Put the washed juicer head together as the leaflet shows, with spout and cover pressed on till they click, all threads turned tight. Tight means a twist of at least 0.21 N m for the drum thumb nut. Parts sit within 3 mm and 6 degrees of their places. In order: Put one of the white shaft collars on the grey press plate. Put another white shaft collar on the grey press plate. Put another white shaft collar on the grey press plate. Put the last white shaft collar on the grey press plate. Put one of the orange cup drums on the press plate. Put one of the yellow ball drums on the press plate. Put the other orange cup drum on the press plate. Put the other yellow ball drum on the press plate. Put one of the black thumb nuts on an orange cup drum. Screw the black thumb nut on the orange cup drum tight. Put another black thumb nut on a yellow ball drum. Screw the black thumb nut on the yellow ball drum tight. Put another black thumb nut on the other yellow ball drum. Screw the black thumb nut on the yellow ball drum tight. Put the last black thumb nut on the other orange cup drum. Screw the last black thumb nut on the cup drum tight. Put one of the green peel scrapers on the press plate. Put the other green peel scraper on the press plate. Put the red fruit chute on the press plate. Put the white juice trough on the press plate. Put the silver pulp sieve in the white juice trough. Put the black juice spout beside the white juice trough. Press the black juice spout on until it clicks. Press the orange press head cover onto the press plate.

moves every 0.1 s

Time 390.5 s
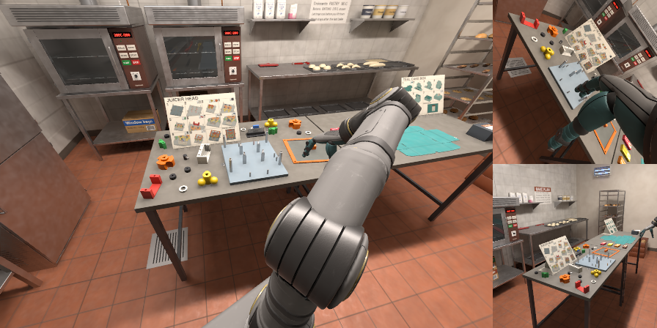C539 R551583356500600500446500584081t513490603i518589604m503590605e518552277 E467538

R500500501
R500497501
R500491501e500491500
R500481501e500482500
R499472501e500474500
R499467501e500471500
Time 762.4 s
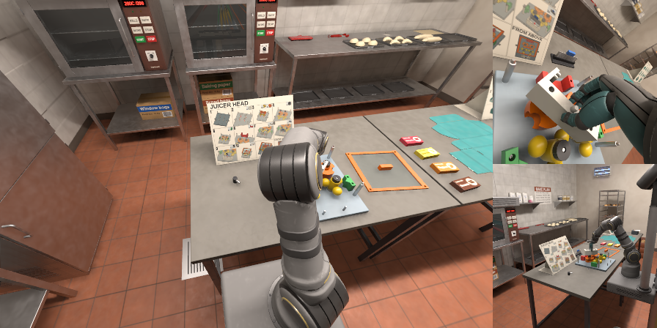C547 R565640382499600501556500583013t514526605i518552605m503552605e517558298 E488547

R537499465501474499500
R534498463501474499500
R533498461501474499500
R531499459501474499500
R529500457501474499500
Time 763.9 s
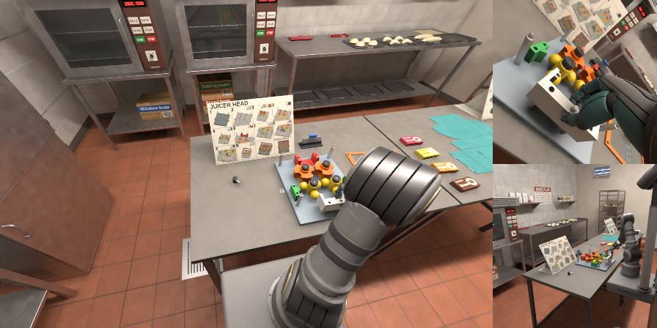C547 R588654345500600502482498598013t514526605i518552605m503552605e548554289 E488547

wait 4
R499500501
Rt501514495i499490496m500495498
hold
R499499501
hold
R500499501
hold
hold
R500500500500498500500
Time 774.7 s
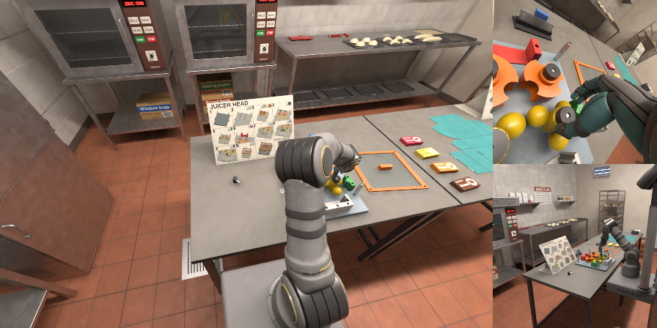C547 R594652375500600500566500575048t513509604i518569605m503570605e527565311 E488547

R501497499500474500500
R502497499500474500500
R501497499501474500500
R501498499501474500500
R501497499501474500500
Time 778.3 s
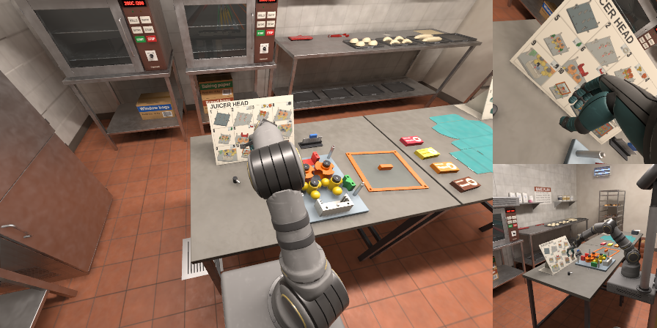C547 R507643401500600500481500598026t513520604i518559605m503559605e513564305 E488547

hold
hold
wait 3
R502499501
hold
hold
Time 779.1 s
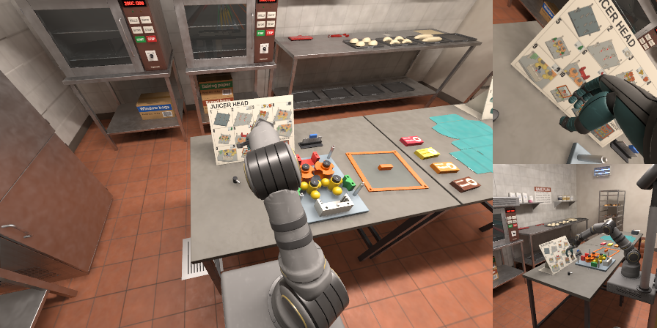C547 R506643402500600500481500598026t513520604i518559605m503559605e512565305 E488547

R501500500
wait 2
B500498500
B501492500
B503484500
B504474500
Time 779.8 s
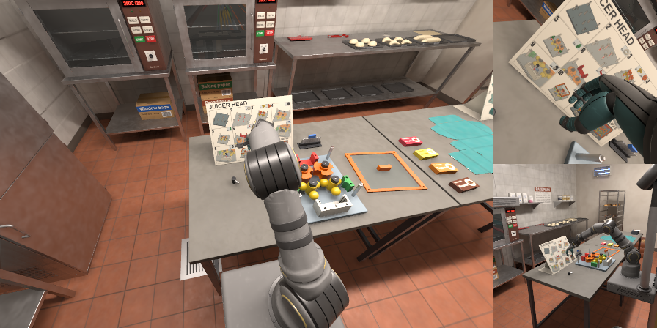C547 R506643402500600500481500598026t513520604i518559605m503559605e513565305 E488547

B505466500
B506458500
B508451499
B509445499
B510440500
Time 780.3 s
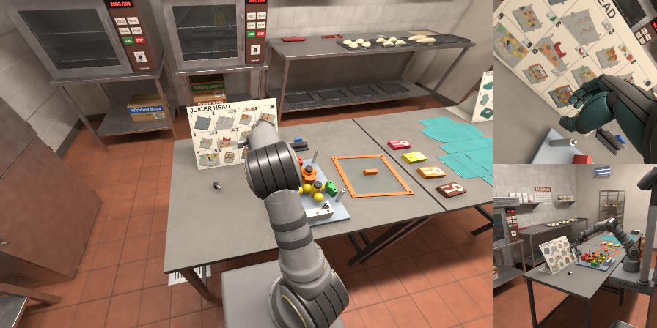C547 R506643402500600500481500598026t513520604i518559605m503559605e512565305 E488547

B510435500
B510431499
B511429499
B512428500
B512428500
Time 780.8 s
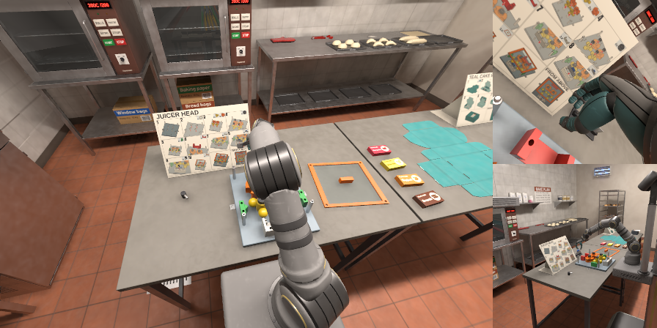C547 R506643402500600500481500598026t513520604i518559605m503559605e512565305 E488547

B511430499
B510432499
B510435500
B509439500
B509445500
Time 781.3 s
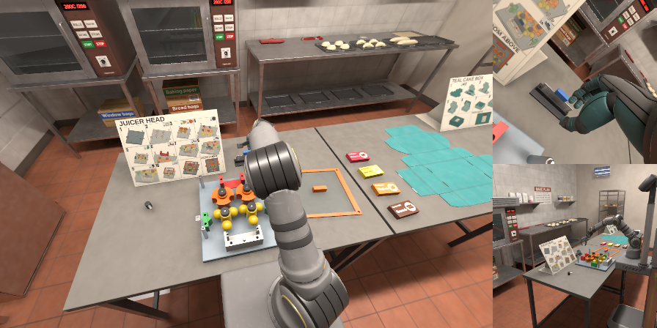C547 R505643402500600500481500598026t513520604i518559605m503559605e512565305 E488547

B508451500
B507459500
B505466499
B504475499
B502483500
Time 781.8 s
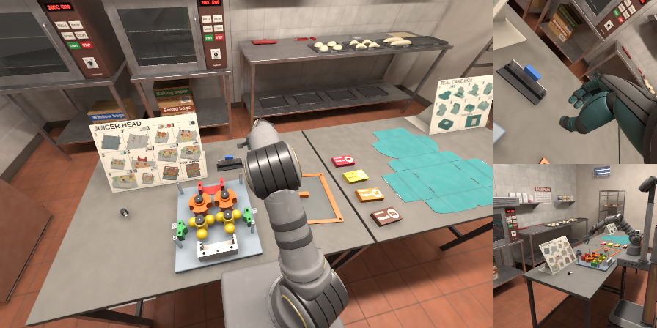C547 R505643402500600500481500598026t513520604i518559605m503559605e513565305 E488547

hold
hold
hold
hold
hold
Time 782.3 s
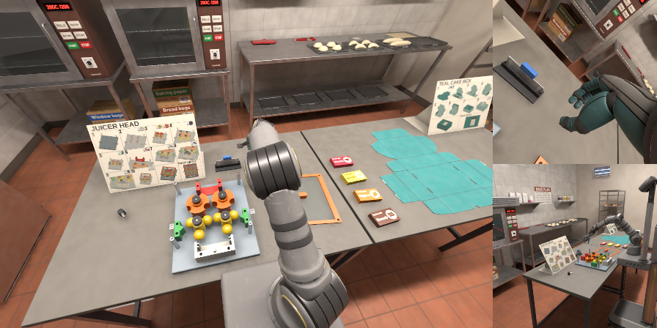C547 R506643402500600500481500598026t513520604i518559605m503559605e512565305 E488547

hold
hold
R490503507
R479506515
R462511522
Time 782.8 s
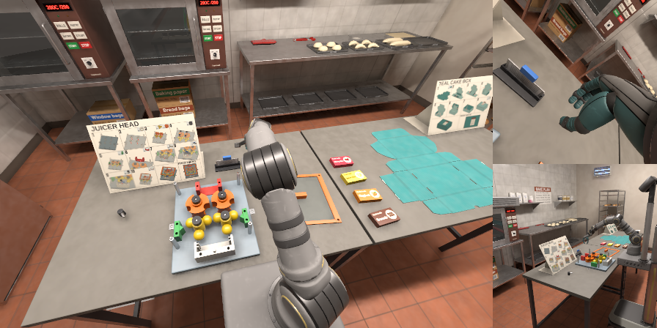C547 R502644404500600500481500598026t513520604i518559605m503559605e511566306 E488547

R449515524
R439518520
R437520515
R448523508
R463524503
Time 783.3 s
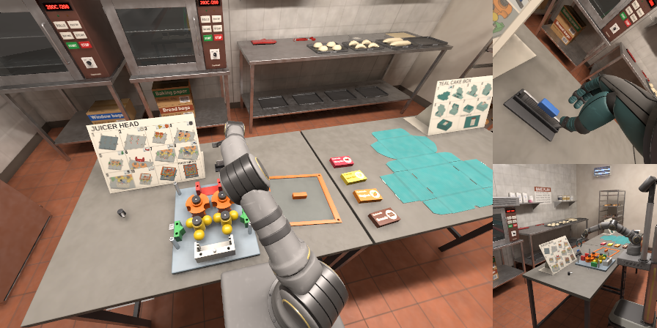C547 R481652411501600500481500598026t513520604i518559605m503559605e500580312 E488547

R480518501
hold
R498504500
hold
hold
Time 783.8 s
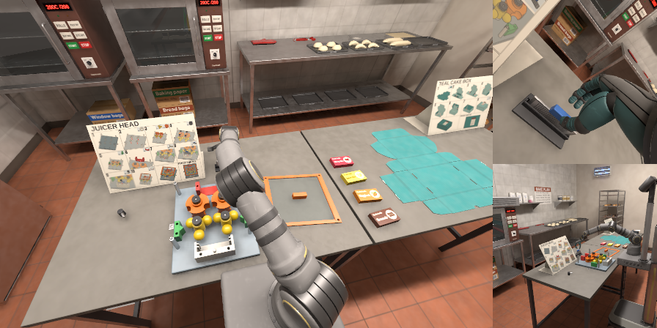C547 R477656411500600500481500598026t513520604i518559605m503559605e497583313 E488547

hold
R501506501t500502500i500498500m500498500
R501513501t500504500i500496500m500496500
R501518501
R501519500t500503500i500496500m500496500
R501514500t500503500i500496500m500496500
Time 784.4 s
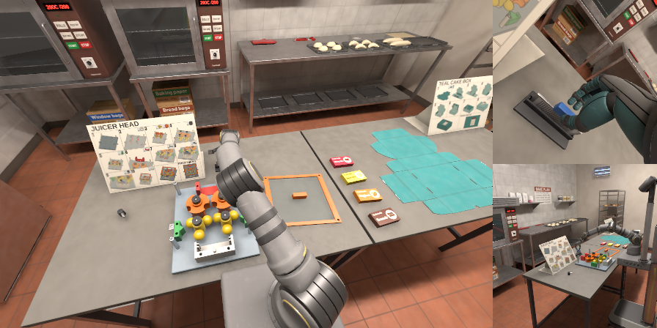C547 R477660411500600500481500598018t513524604i518555605m504555605e497585314 E488547

Ri500496500m500496500
Rt500503500i500496500m500496500
Rt500503500i500496500m500496500
Rt500503500i500496500m500496500
Rt500501500i500496500m500496500
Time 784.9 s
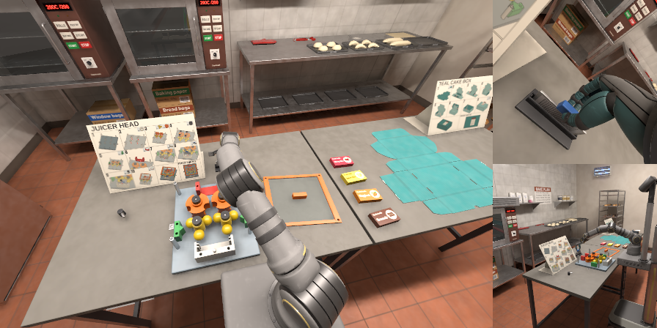C547 R477662411500600500481500598010t513527604i518549605m504549605e497586314 E488547

Ri500499500m500501500
R501498500t500506498i500498498m500500499
R501488500t501510497i500496498m500499499
R501477500t501511497i500495498m500497499
R501469500t501509497i500494498
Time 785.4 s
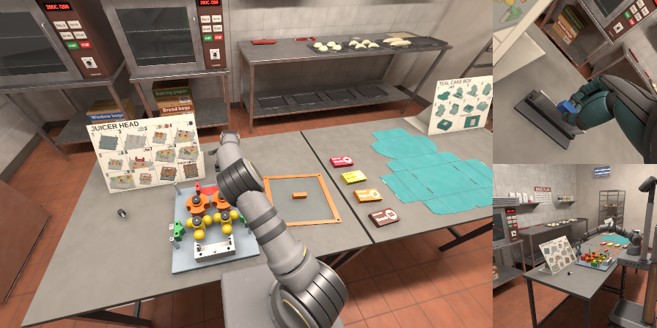C547 R477660411500600500481500598008t513529604i518549605m503550605e497585314 E488547

R501468500m500496499
R501476500i499493498m500496498
hold
hold
hold
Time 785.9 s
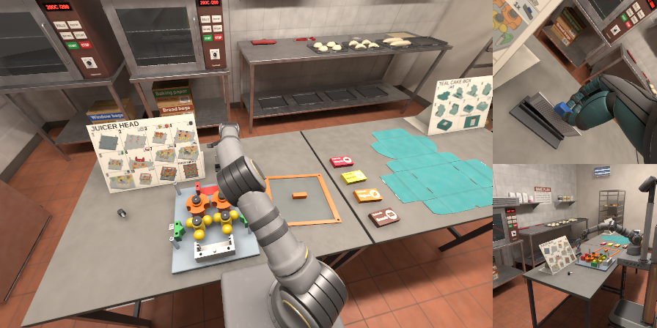C547 R477651411500600500481500598008t513528604i517548605m503549605e498582312 E488547

hold
hold
hold
R500488495
R499476488
R495467472501499500500e495472470
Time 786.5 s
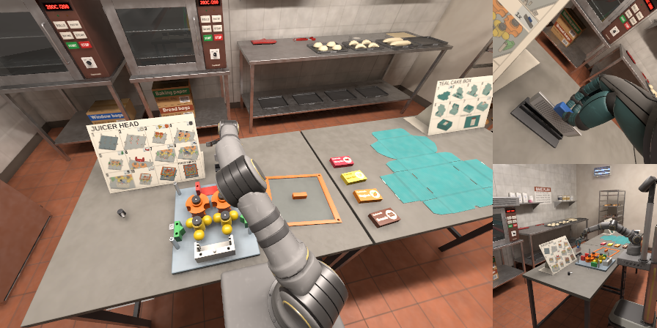C547 R477647409500600500481500598008t513528604i517548605m503549605e498580311 E488547

R490466456e493464457
R481468445501499499500
R474470443501499499500
R472475450
R474480462
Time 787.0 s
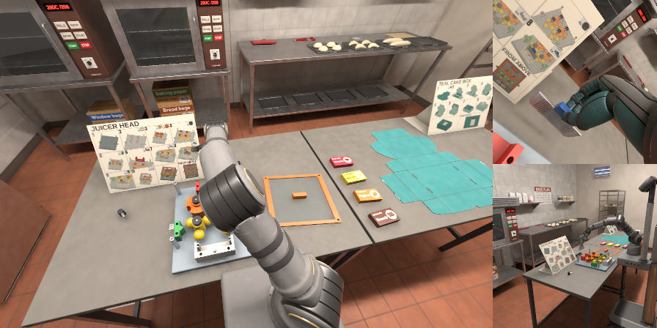C547 R468636390501600502479498598008t513528604i517548605m503548605e495567293 E488547

R482487477500500499500
R491493488
hold
hold
hold
hold
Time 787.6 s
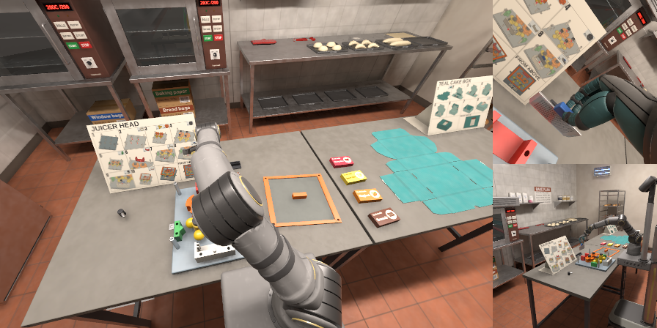C547 R465633386502600502479498598008t513528604i517548605m503548605e494565287 E488547

B497499500
B487497500
B473495500
B459492500
B449490501
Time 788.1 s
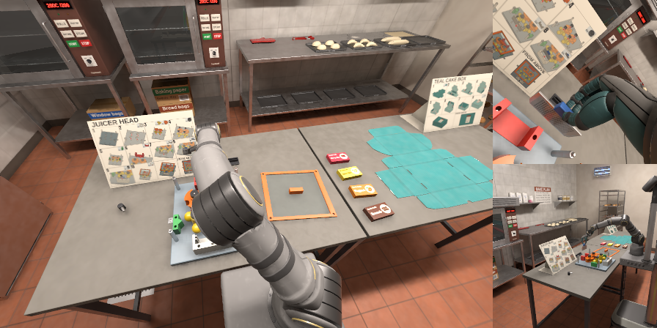C547 R465634385502600502479498598008t513528604i517548605m503548605e494565286 E488547

B442488501
R501499500 B439487501
B439487501
B443488501
Rt500509498 B451490500
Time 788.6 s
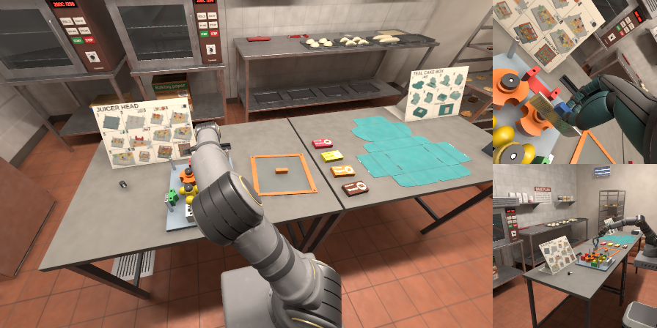C547 R465633386502600502479498598008t513528604i517548605m503548605e494566288 E488547

B462492500
B475495500
hold
hold
hold
